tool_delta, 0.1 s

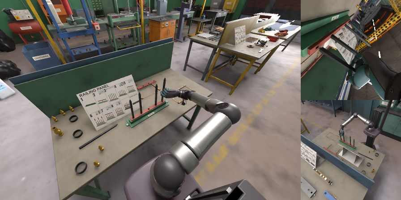R 100 580 695, -63 2 78, -78 -1 -63, 0, tips 18 35 107, 19 57 109, 5 40 64, -10 43 56, -22 42 51. Base. Head -31 45. Camera 754, 0 71 71, 100 0 0

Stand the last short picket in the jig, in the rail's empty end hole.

R503498497499500500500t503523485i505478483m500499500r500500500l500500500 B500500500 E500500
